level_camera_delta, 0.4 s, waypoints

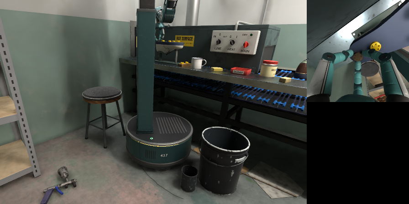R 54 26 1743, 0 100 -1, -24 -1 -97, 28, tips 0 -23 152, 19 11 152, -19 11 152. Base. Camera 910, 1 35 94, 100 -3 0

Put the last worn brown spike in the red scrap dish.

R500500500500512500505t500498500i502501500m497501500 B500500500
